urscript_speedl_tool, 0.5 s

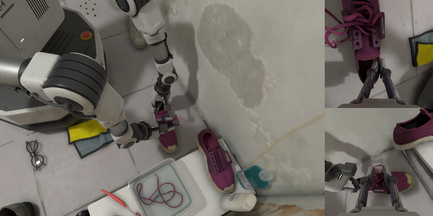R 70 784 275, 74 54 40, 25 33 -91, 27. L 13 881 381, -20 93 -30, -95 -26 -16, 3. Camera 947, 5 91 40, 100 -5 0

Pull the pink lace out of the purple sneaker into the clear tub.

speedl(in_tool([-0.048, 0.002, -0.034, 0.00, 0.00, 0.00]), a=5) # right
rq_move(185) # right
speedl(in_tool([0.000, 0.000, 0.000, 0.00, 0.00, 0.00]), a=5) # left
rq_move(254) # left
